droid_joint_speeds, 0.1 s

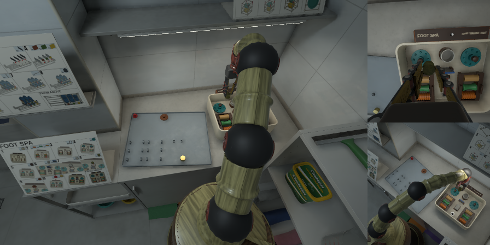R joints 45 35 22 63 1 60 -21, 547 -505 999, 0 1 -100, -41 -91 -1, 32. Torso joints 255. Base. Camera 40 145 1738, 50 -32 -81, -54 -84 0

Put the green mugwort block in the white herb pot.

[0.21, 0.39, -0.11, -0.36, 0.00, 0.09, -0.21, 0.82, 0.000, 0.000, 0.000, 0.00]
